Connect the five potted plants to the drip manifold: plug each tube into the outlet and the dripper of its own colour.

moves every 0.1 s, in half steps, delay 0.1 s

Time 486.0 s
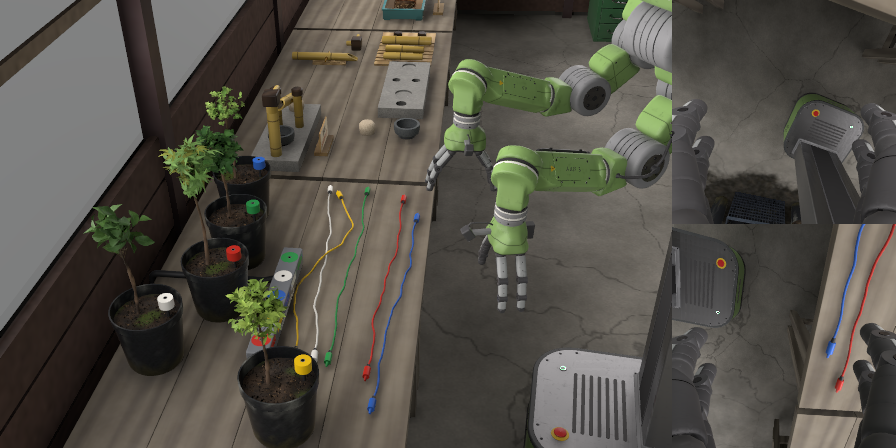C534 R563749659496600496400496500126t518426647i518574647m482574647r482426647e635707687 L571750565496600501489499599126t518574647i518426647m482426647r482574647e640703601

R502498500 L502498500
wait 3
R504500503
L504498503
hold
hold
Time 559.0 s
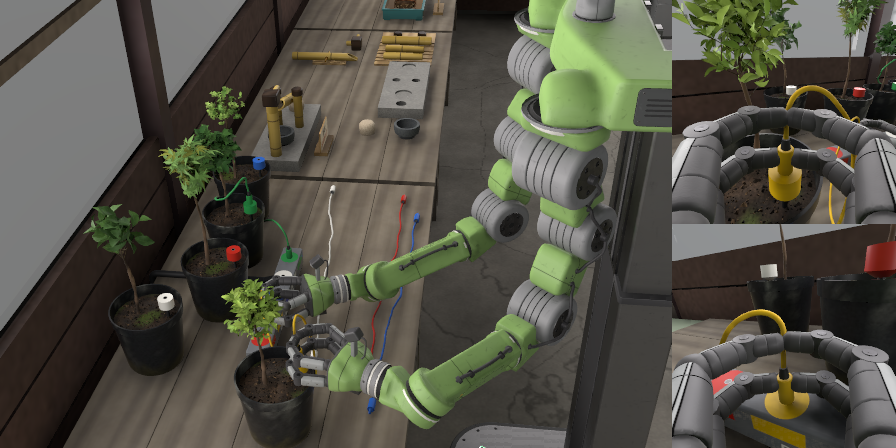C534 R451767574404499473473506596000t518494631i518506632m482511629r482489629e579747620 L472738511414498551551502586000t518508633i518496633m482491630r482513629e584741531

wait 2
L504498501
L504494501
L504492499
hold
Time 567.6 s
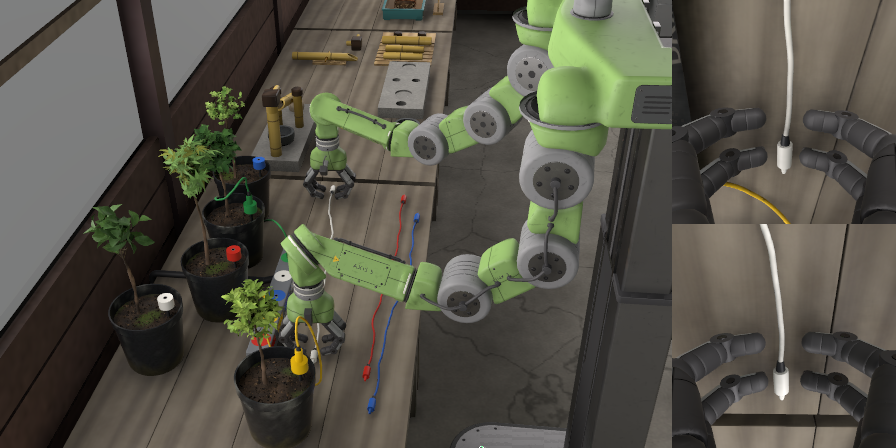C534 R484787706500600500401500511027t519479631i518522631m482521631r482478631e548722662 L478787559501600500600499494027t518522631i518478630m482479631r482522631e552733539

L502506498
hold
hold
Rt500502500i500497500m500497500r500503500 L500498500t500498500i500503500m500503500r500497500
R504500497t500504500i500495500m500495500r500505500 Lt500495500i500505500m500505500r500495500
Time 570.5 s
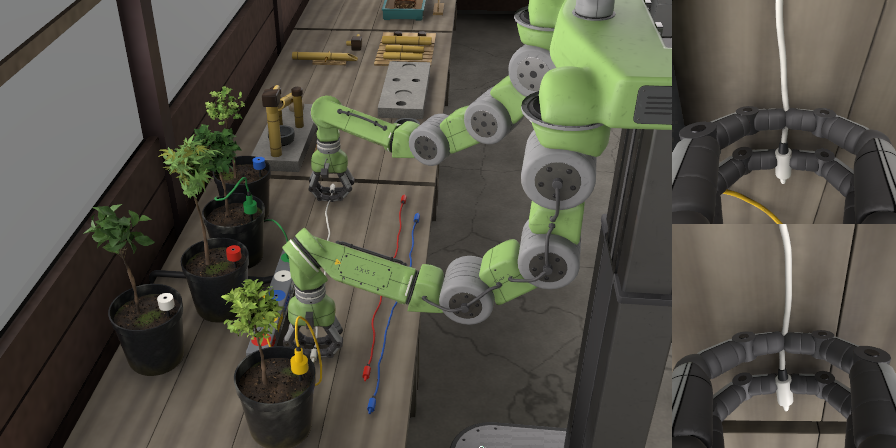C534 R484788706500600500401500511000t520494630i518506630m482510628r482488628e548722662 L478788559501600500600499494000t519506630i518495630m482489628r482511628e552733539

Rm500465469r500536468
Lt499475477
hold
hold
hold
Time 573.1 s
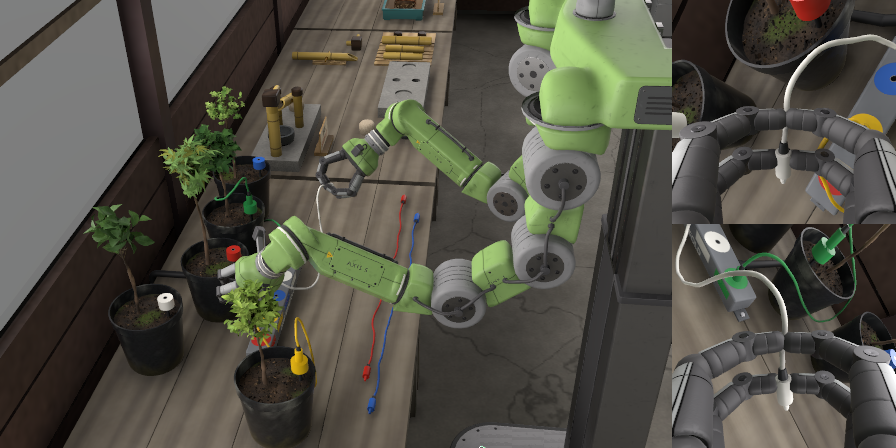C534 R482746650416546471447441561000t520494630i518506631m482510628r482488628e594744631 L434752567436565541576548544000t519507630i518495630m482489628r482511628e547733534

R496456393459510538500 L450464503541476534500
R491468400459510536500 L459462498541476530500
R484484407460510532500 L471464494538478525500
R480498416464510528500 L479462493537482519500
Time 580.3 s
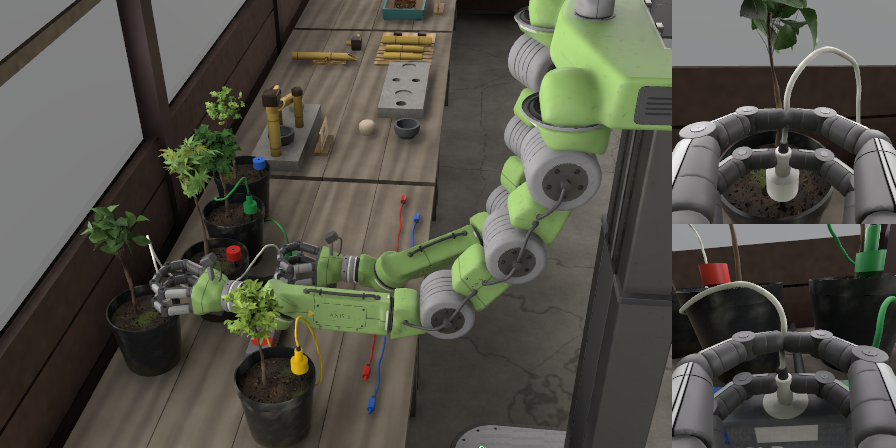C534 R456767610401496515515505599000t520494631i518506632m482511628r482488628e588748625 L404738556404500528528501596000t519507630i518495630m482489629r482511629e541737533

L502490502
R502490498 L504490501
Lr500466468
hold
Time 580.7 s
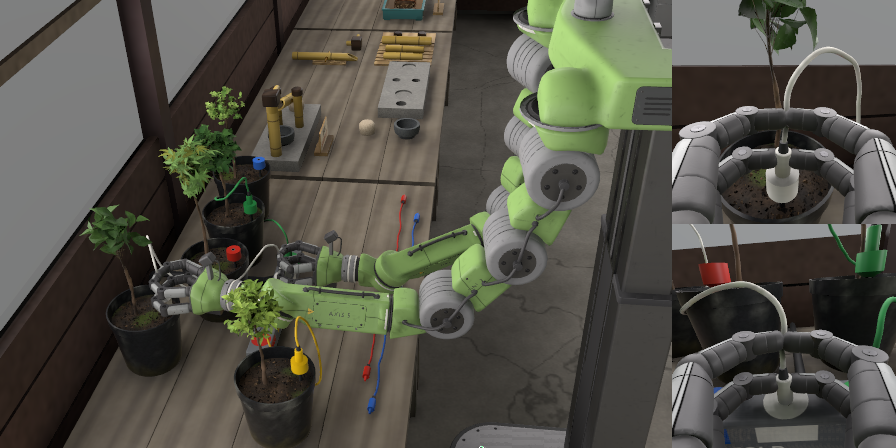C534 R456767610401497515515505599000t520494631i518506632m482511628r482489628e589748625 L404738556404500529529501596000t519507630i518495630m482489629r482511629e542736533

R504496499 L504494501
R504502499 L504500501
hold
hold
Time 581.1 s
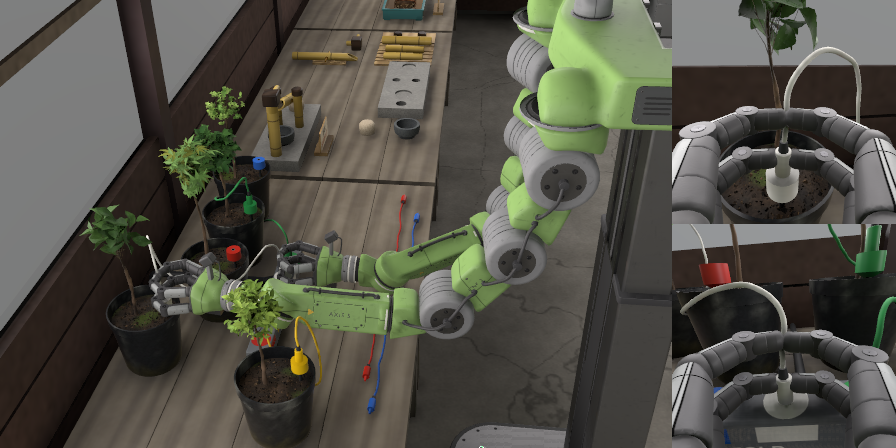C534 R456767610401496515515505599000t520494631i518506632m482511628r482489628e588748625 L404738556404500529529501596000t519507630i518495630m482489629r482511629e541736533

hold
L502498502500500500500
hold
hold
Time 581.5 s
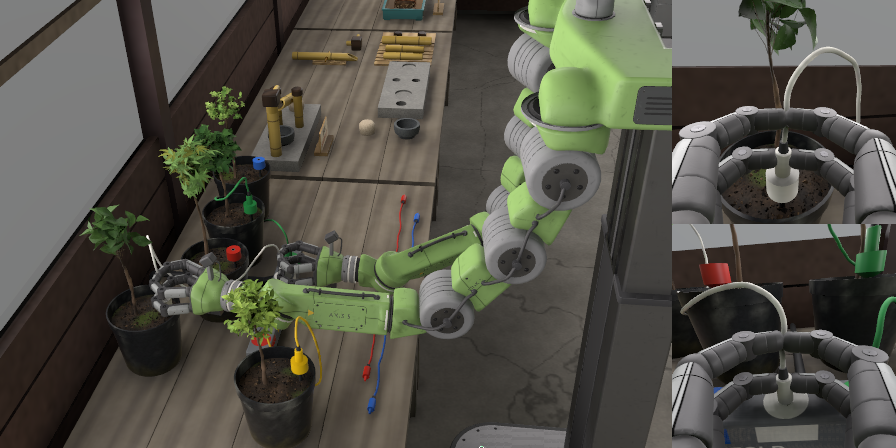C534 R456767610401496515515505599000t520494631i518506632m482511628r482489628e588748625 L404738556404500529529502596000t519507630i518495630m482489629r482511629e541736533

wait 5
Rt499526474i500463458m500465468r500536468 Lt499476479i500535463m500534469r500466469
Rt499517483i500473473m500473480r500527480 Lt499484486i500525477m500526481r500475481
Rt499499495i500496492m500494496r500507496 L504500501t499502496i500502494m500506496r500494496
Rt499486500i500514499m500509502r500492502 Lt500514500i500485499m500492501r500509501
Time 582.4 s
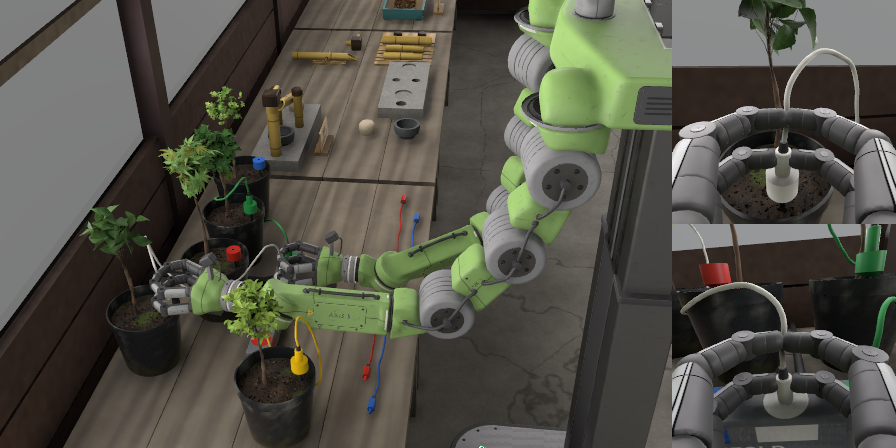C534 R456767610401496515515505599000t520493630i518505631m482511629r482488629e588748625 L404738556404500529529502596000t518508630i518495630m482488629r482511629e541736533

Rt499485501i500517500m500511502r500490502 Lt500514500i500483500m500490501r500511501
R500502500t499486502i500518502m500511502r500489502 Lt500513501i500482502m500489501r500512501
Rt500495500i500508501m500506501r500493501 Lt500505500i500492501m500493501r500506501
Ri500502500m500502500r500498500 L502498500t500500501i500498501m500498501
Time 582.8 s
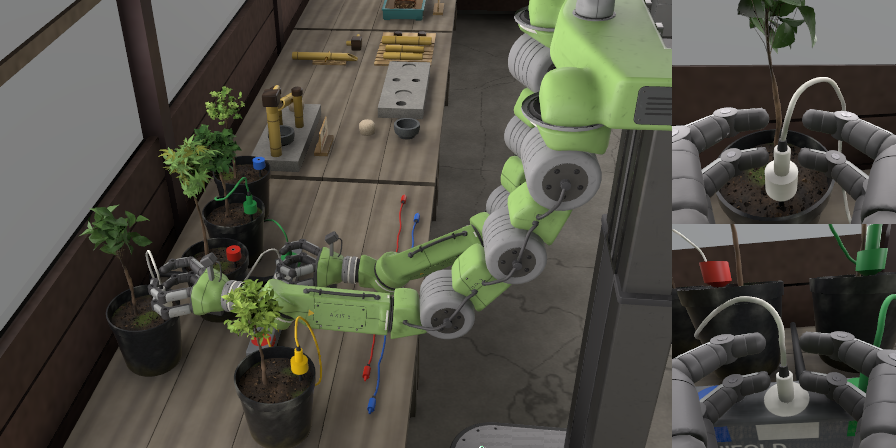C534 R456768609401496515515505599029t518477631i518522631m482522631r482478631e588748625 L404739557404500529529501596029t518523630i518478630m482477630r482522630e541737533

Rt500501500m500499500 Lm500501500r500499500
Rt500501500i500499500r500501500 Lt500499500
hold
Rr500501500 Lm500501500
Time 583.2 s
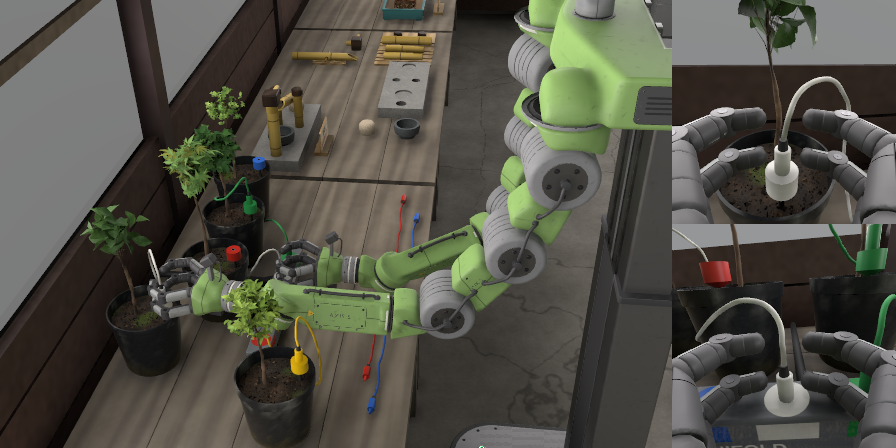C534 R456768610401496515515505599027t519479630i518521631m482521631r482479631e588748625 L404739556404500529529501596027t518521630i518478631m482479630r482522630e541737533

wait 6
R504498499 L504498501
R514498498 L514498498
R528498496498500498500 L528496496
R540498494 L545496491498500500500
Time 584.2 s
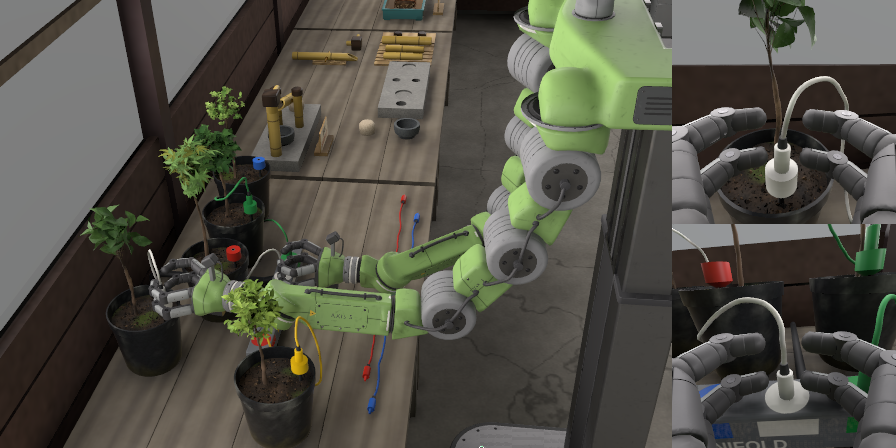C534 R459768609401497515515505599027t519479630i518521631m482521631r482479631e590748626 L406739556404500529529501596027t518521630i518478631m482479630r482521630e544738533

R546496493498500498500 L561492489498502500500
R548494495 L583488486498506502500
R542490496498504500500 L603482483498508502500
R530484500498506500500 L619474483496512503500
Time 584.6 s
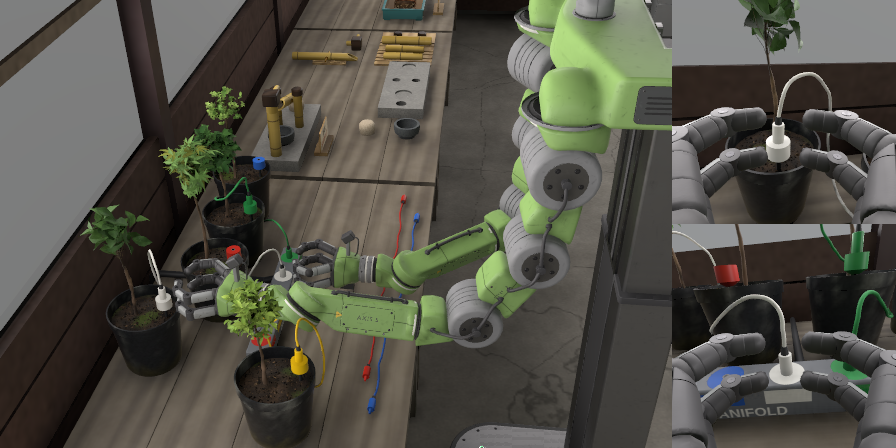C534 R468767608401498516516507599027t519479630i518521631m482521631r482479631e598748628 L422737553405500532532503595027t518521630i518478631m482479630r482521630e559743531

R518476499498508500500 L629466481494516503500
R510472501500508500500 L632460479494518501500
R504468499500508500500 L632458475494520499500
R504468501498508498500 L628460463492518497500
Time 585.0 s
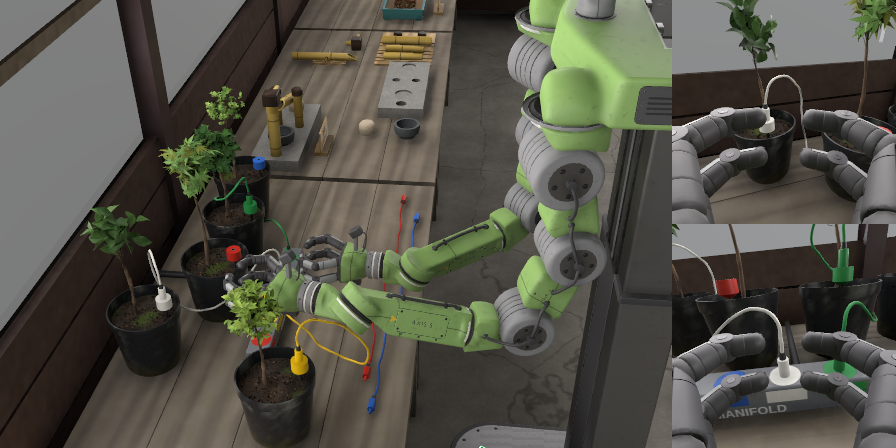C534 R470762608402499521521507597027t519479630i518521631m482521631r482479631e599748629 L449730549409502542542507590027t518521630i518479631m482479630r482521630e581745530

R506468501498506498500 L624464449489516496500
R512470500500506498500 L612468435489512494500
R516472500499506496500 L598470421491506493500
R518478497497504494500 L577476404493500491500
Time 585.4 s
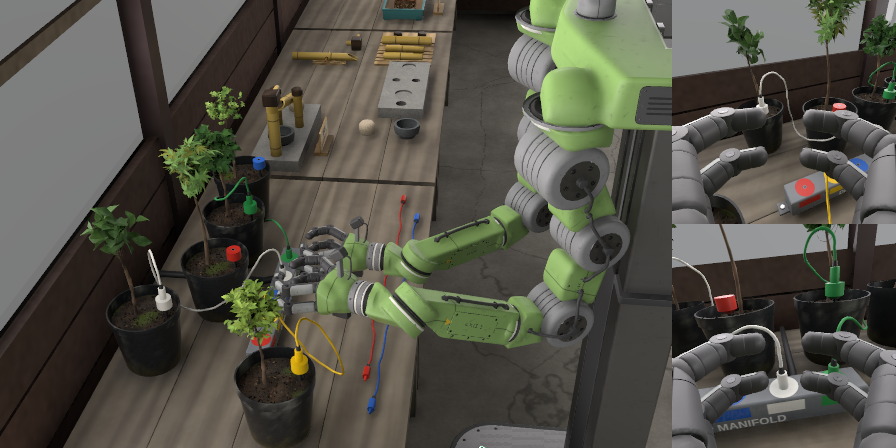C534 R472756608403501526526508596027t519479630i518521631m482521631r482479631e600748629 L472723536413510548549511586027t518521630i518479631m482479630r482521630e593743535

R519482495497502492500 L557486391492494489500
R523486491499502490500 L531504378492488489500
R527490488498500488500 L504524374494486489500
R528498484496498486500 L468542379496486486500
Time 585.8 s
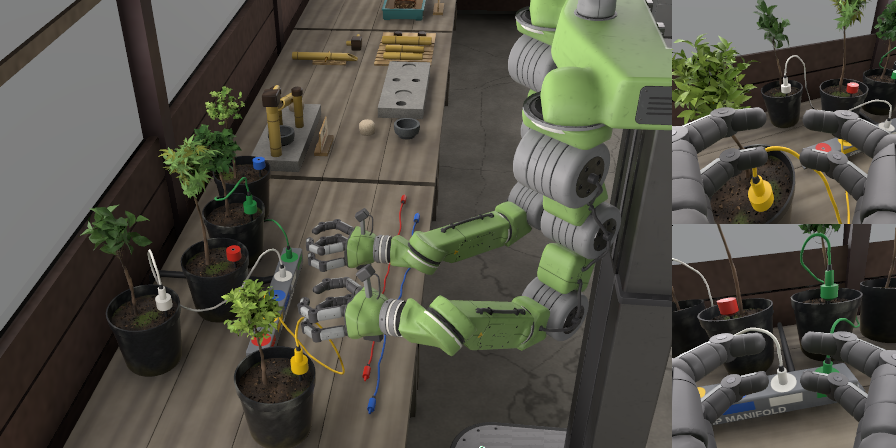C534 R477753606404508526527507596027t519479630i518521631m482521631r482479631e602747631 L479724512411518542544511589027t518521630i518479631m482479630r482521630e587742534

R528500482496498486500 L440554392496488486500
R527504480498496484500 L413556414498490484500
R529508478498494484500 L395552433500492484500
R529512478497492482500 L380540455500492484500
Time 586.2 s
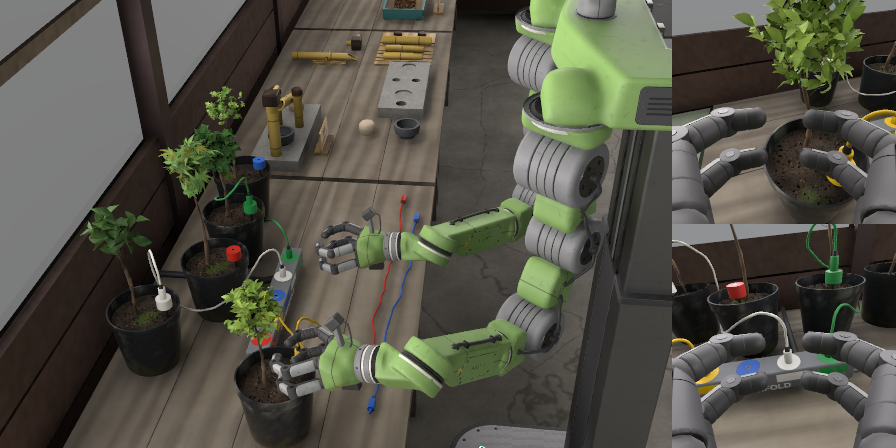C534 R482754602405519523525507597027t519479630i518521631m482521631r482479631e604746633 L463736493411528536539507592027t518521630i518479631m482479630r482521630e572742520

R529512478497492482500 L373530472500490486500
R529512480497492482500 L369514487500490486500
R530514481498492484500 L376502496500490488500
R526512484498492486500 L389490504499488490500
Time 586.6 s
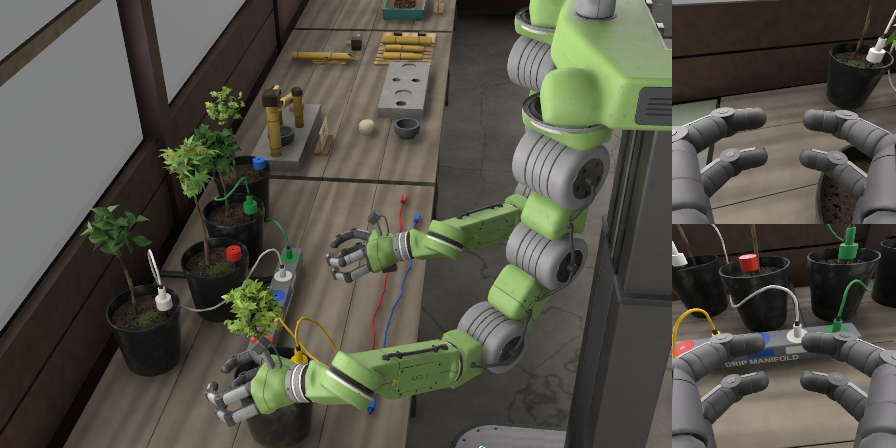C534 R489758597407533517520505598027t519479630i518521631m482521631r482479631e606745635 L434740489413538531534503594027t518521630i518479631m482479630r482521630e554736511

R522512485498494488500 L406488508499490490500
R518508487499496490500 L425486509499492492500
R513506492499496492500 L445488508499494496500
R508502497 L471492506500496498500
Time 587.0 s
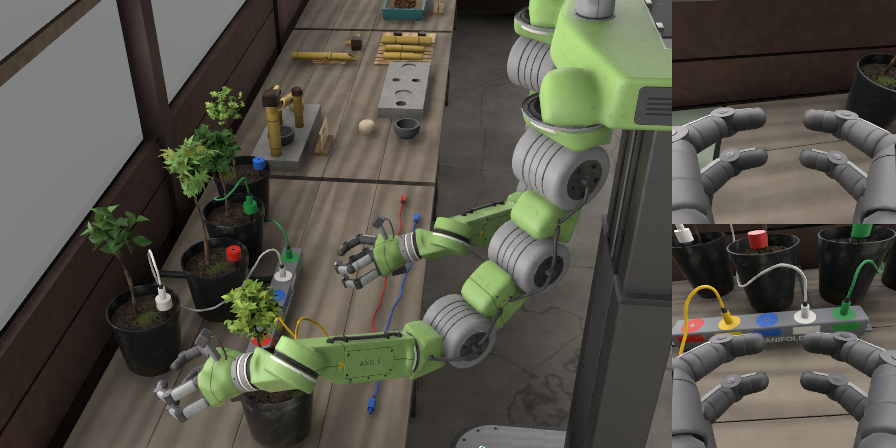C534 R491760594409538514517505598027t519479630i518521631m482521631r482479631e606745636 L420739490413542527530501595027t518521630i518479631m482479630r482521630e541729508

hold
L500496502500498500500
hold
R502500502
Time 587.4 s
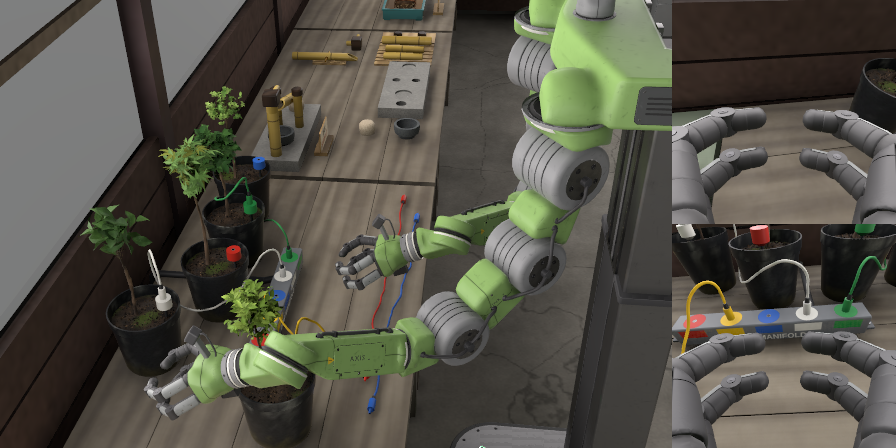C534 R492760594409539513517505599027t519479630i518521631m482521631r482479631e606745636 L419739490413542526529501596027t518521630i518479631m482479630r482521630e540729509

R501500504500500502500 L501492504498502500500
R497494510505496509500 L495476509495506495500
R492488517511492521500 L488456514490512487500
R488482526515488530500e513498508 L483436521483518480500e441450484
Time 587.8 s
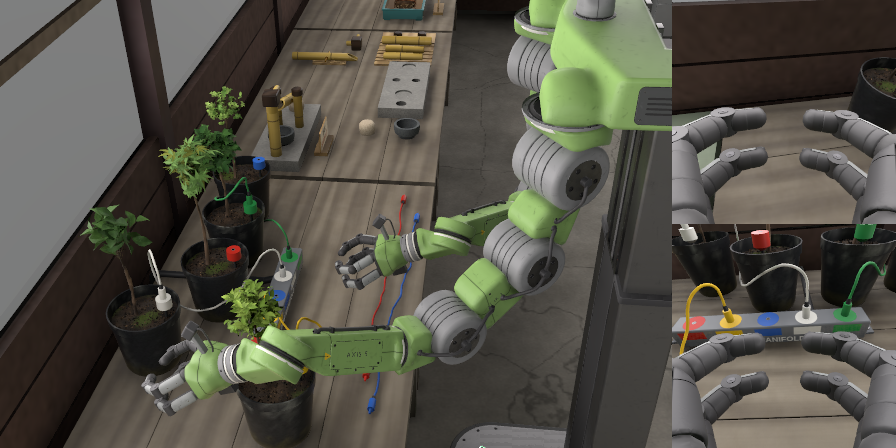C534 R490758596405530512513501599027t519479630i518521631m482521631r482479631e608745638 L417733492417549528534504594027t518521630i518479631m482479630r482521630e537725507

R487480532517484536500e537498515 L482422529478520475500
R483476537521480535500e539498506 L485414539474520472500
R481476537525476533500e538498494 L489410548472520472500
R479476537526476526500e532498481 L498418557470520476500
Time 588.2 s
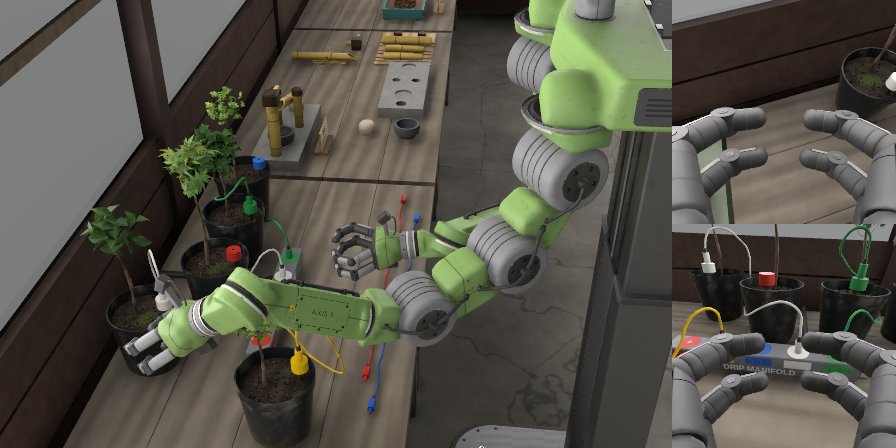C534 R486753603400506500499487599027t519479630i518521631m482521631r482479631e616744639 L414717500433568528549513586027t518521630i518479631m482479630r482521630e523710507

R479478535527476520500e522500472 L507432564471518480500
R479476537527476516500 L516450570470516486500
R480472539526476514500 L521464574470514490500
R482470541528476514500 L529482575473514492500
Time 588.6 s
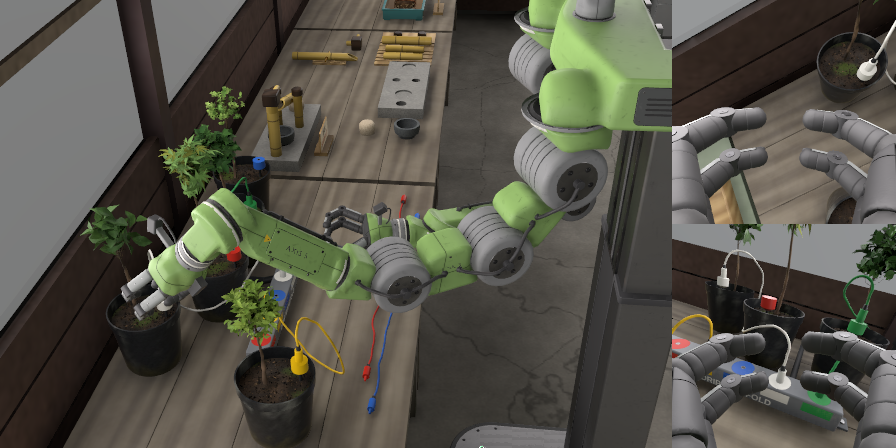C534 R481748610401496484486467593027t519479630i518521631m482521631r482479631e619744632 L418708514442579519560525576027t518521630i518479631m482479630r482521630e517701514

R484470541528476512500 L535492576475516492500
R488472542528476510500 L541506575477518493500
R497476545527476506500 L549518572479518495500
R505478550529476504500 L558530566479520495500
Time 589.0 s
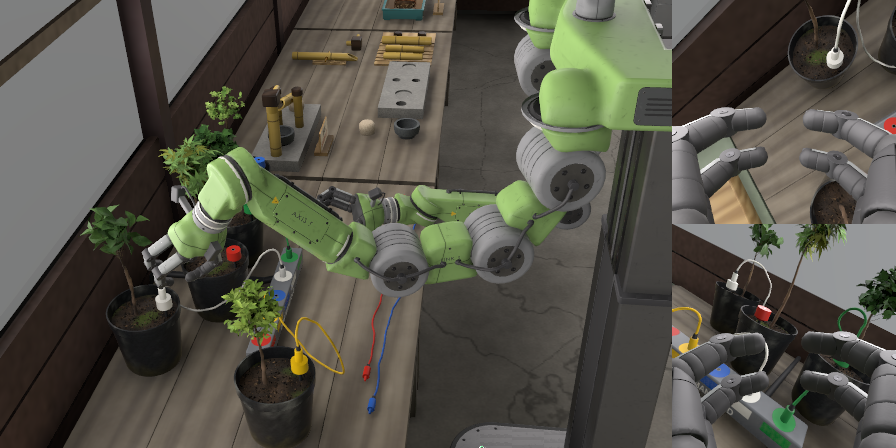C534 R479743618405495468475451583027t519479630i518521631m482521631r482479631e615744626 L425710527447584513568533565027t518521630i518479631m482479630r482521630e519704525

R516480554532478497500 L568538561479522495500
R531486560537482489500 L575546556481524493500
R542494567538486480500 L582554549483524492500
R551506575540492472500 L590560537483526492500e559554520
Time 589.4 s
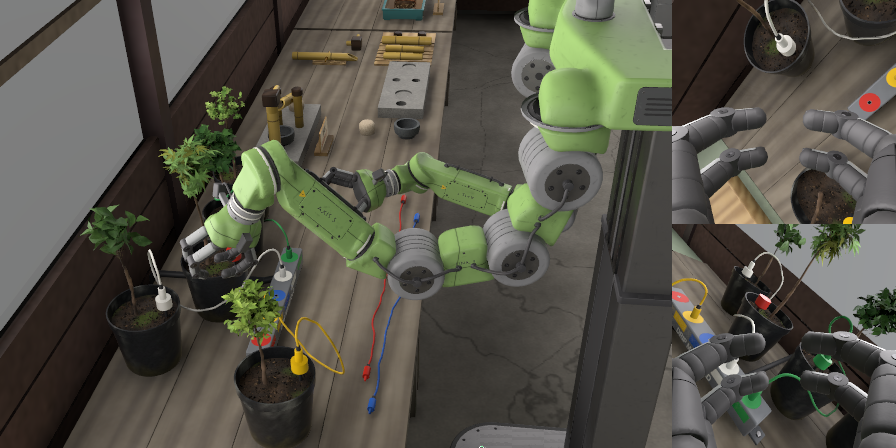C534 R484741630410510457461435565027t519479630i518521631m482521631r482479631e609744622 L440719539452587509579539548027t518521630i518479631m482479630r482521630e530714532

R559518582543496465500 L597564528484526490500e565558515
R561532584543500459500e486492500 L598566522486526488500e570550508
R561542586540502458500e473490510 L597568516488526488500e541526504
R561546588540502456500 L594568508488526488500
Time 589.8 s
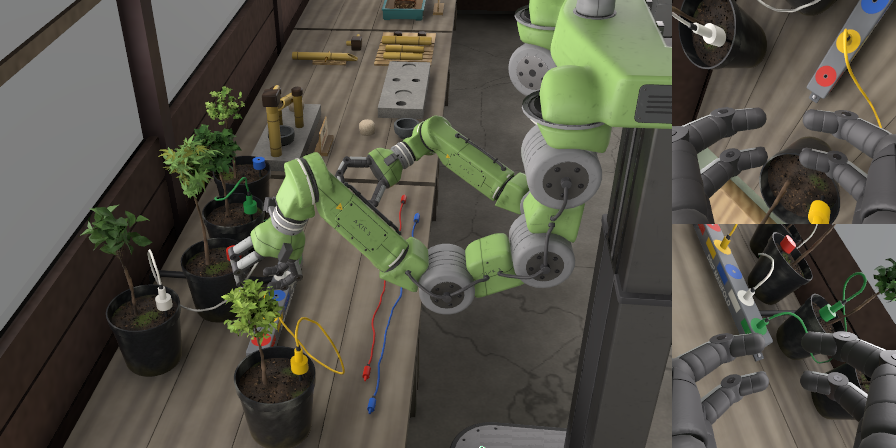C534 R497748648418545464443431545027t519479630i518521631m482521631r482479631e604742622 L460732543459591508588537528027t518521630i518479631m482479630r482521630e544725534

R561548588540500454500 L593570502488526488500
R563548588540500454500 L592574497490526485500
R563546588538502454500 L588572495489524483500
R563542588535502452500 L586574491489524481500
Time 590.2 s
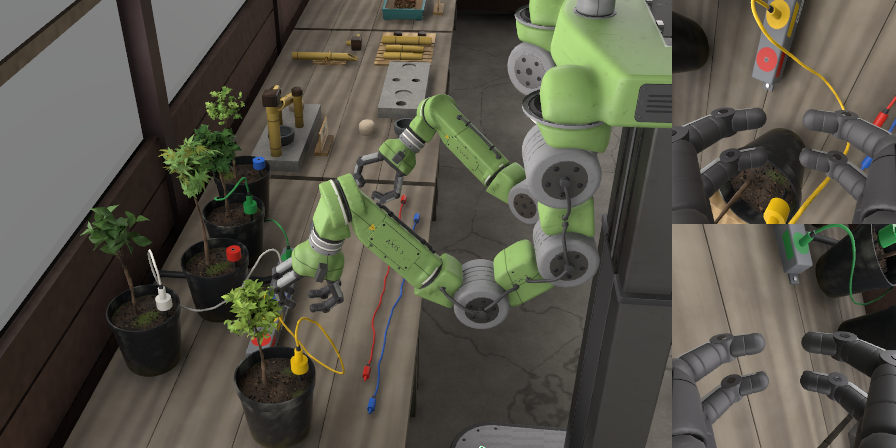C534 R510759667437576481423443529027t519479630i518521631m482521631r482479631e599740627 L478746543468595507595531509027t518521630i518479631m482479630r482521630e560733533

R563540584533502451500 L583572490491522481500
R563536582533500451500 L579572488491522481500
R557532574530500455500 L571568490491520481500
R550526565524500460500 L563560491493518483500
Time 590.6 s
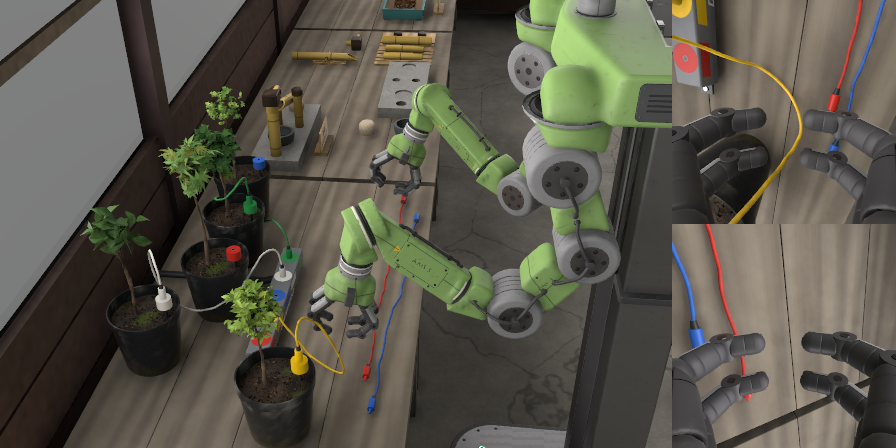C534 R525768687469595503407469519027t519479630i518521631m482521631r482479631e593739633 L497763541483598503598517490027t518521630i518479631m482479630r482521630e573737532

R544522554519500463500 L553550490494514485500
R534516541516498469500 L543540492494510487500
R525510531511498478500 L533528493497508490500
R514504516506500487500 L519516495
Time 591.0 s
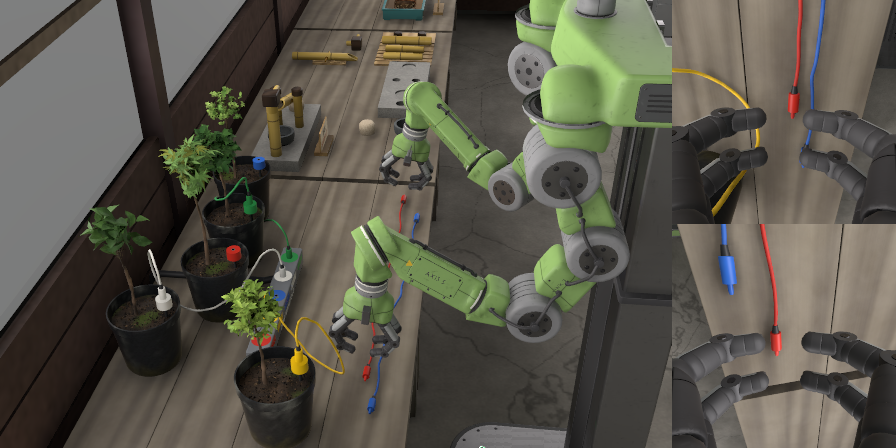C534 R532771695486598511403485516027t519479630i518521631m482521631r482479631e590738636 L504770540491600501598509483027t518521630i518479631m482479630r482521630e580738531

L508506497500502498500
L502500500
hold
hold
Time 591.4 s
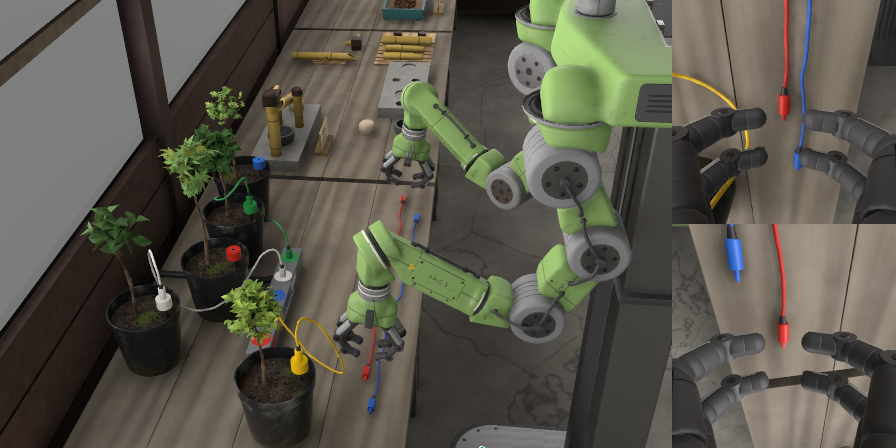C534 R533771696489599512402487517027t519479630i518521631m482521631r482479631e589738637 L505771540492600501598508482027t518521630i518479631m482479630r482521630e581738531

hold
R502500498 L502498498
R501500496
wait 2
R502500498 L502502500
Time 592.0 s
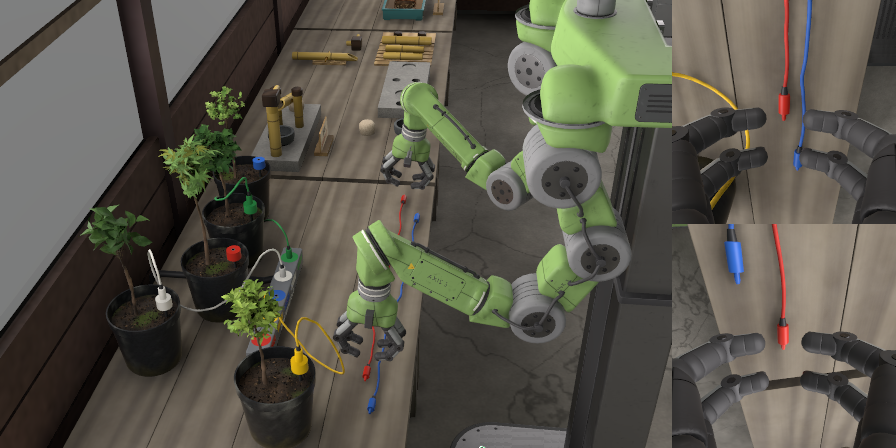C534 R533771696489599512402487517027t519479630i518521631m482521631r482479631e589738636 L505771539492600501598508482027t518521630i518479631m482479630r482521630e581738531

R499510494498500498500 L501512510500500498500
R494524487493500495500 L501522520499500496500
R489536483491500491500 L502534526499498494500e492500503
R489542483488500488500 L502544528499498492500e490502503
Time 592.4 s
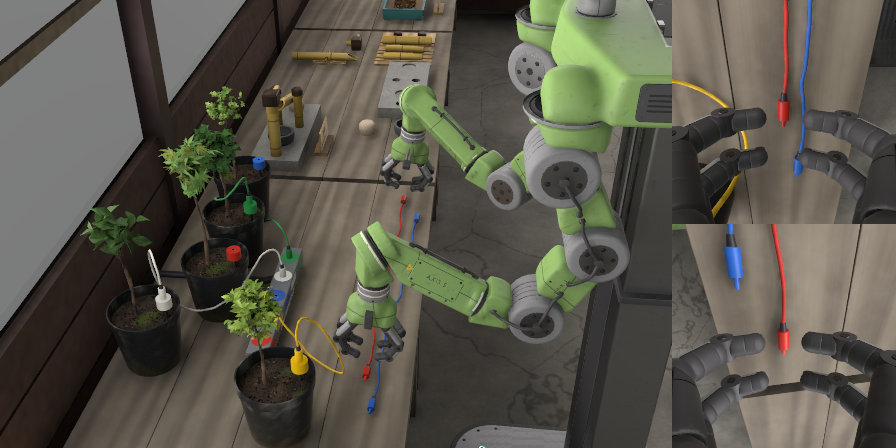C534 R532775694491599509402490517027t519479630i518521631m482521631r482479631e588738637 L505774542494600501598506482027t518521630i518479631m482479630r482521630e580739531

R492544487486500488500 L501548522499500490500e490504503
R495542493488500488500 L500544512499500492500
R497534496493500493500 L501536506
R502528498 L502528502
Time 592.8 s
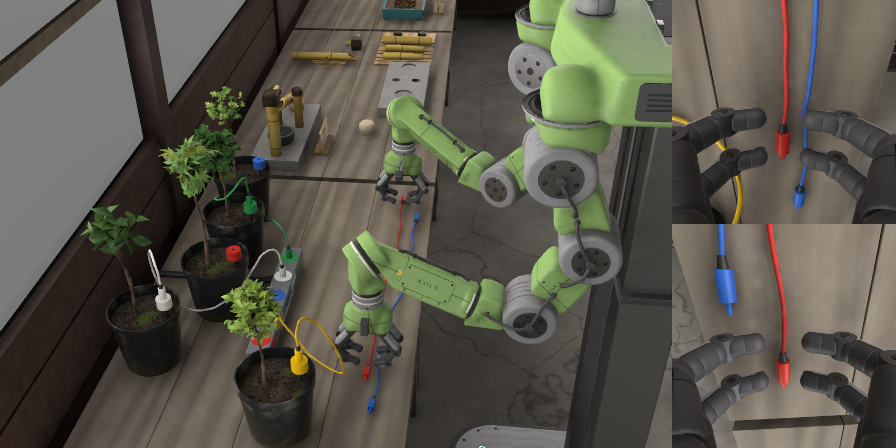C534 R530784692500600501402500517027t519479630i518521631m482521631r482479631e585738640 L505784546500600499598500483027t518521630i518479631m482479630r482521630e578740532

R504518497 L504520497502500500500
R504512497 L502512498
hold
Lr500500501
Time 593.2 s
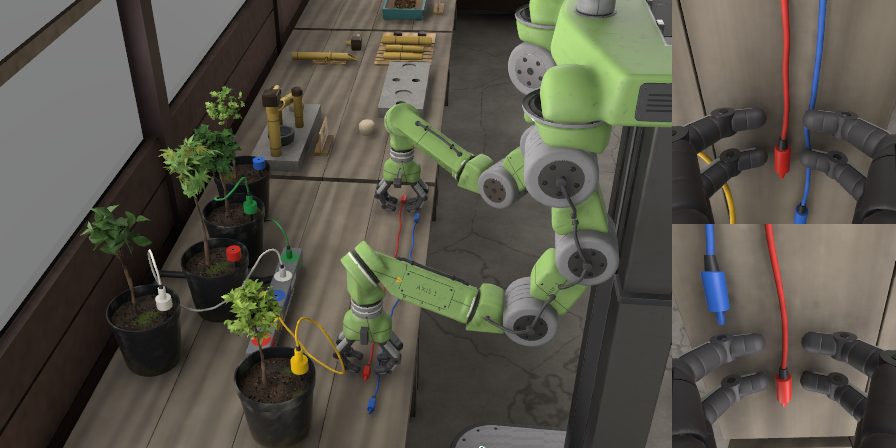C534 R530788691500600500402500517027t519479630i518521630m482521630r482479631e585739639 L505787546500600500599500483027t518521630i518479631m482479630r482521630e579741531

Lt500500501
hold
R500500500t500502500i500497500m500497500r500503500 Lt500498501i500503500m500503500r500498501
Rt500505500i500495500m500495500r500505500 L502504500t500495500i500505500m500505500r500495500
R500500502500502500500 Li500505500
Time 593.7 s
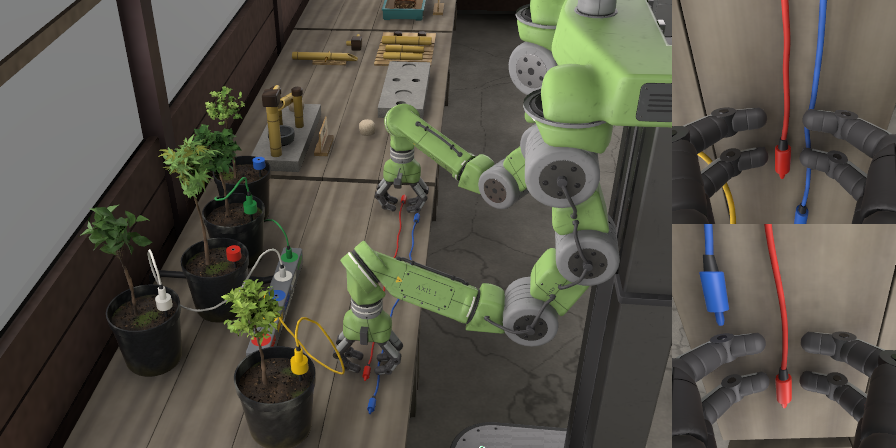C534 R530788691500600500402500517023t519480630i518519630m482519630r482481630e585739640 L505787546501600500598499483024t518520630i518481631m482481630r482521630e578741531

Rt500504500i500495500m500495500r500505500 Li500505500m500505500r500495500
Rt500503500i500495500m500495500r500505500 Lt500497500i500505500m500505500r500495500
Ri500495500m500495500r500505500 Li500505500m500505500
Rt500503500i500495500m500495500r500505500 Lt500497501i500505500m500505500r500496501
